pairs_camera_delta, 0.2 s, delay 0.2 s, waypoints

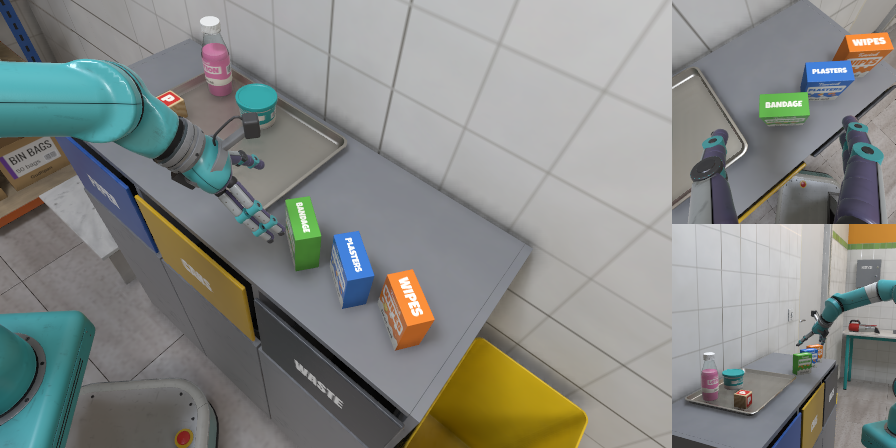R -100 -39 580, 56 36 75, 25 79 -57, 106, tips 0 -64 122, 10 63 123, -10 63 123. Camera 599, 8 -60 -80

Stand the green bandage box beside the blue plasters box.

position x=-8 y=-15 z=-23 rotation rx=-0.1 ry=-0.5 rz=-0.2 thumb thumb_x=+0 thumb_y=+1 thumb_z=+0 index index_x=+0 index_y=-1 index_z=+0 middle middle_x=+0 middle_y=+0 middle_z=+0
